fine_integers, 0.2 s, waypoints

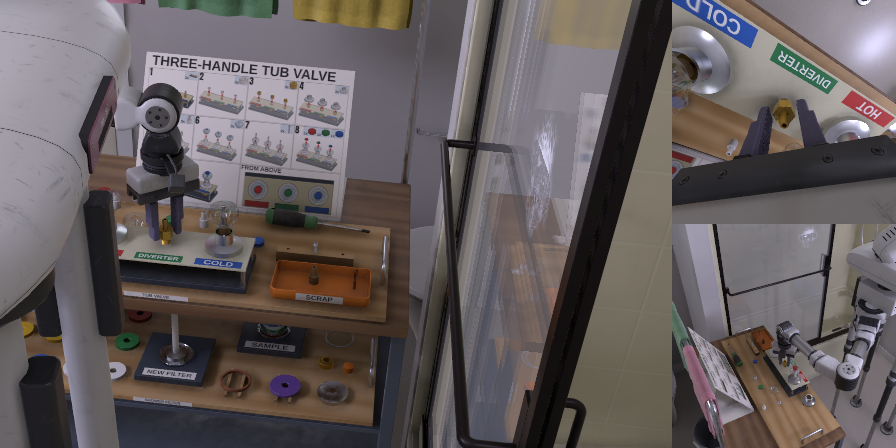R 585 -195 934, 0 0 -100, -55 83 1, 31. Base. Camera -644 -339 1700, 85 -10 -52, -8 -99 7
58535,-19506,93420,9085,-30040,-87,3128,0,0,0

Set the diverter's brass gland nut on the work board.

58585,-19539,93407,1822,-31344,-97,3128,-28,40,1
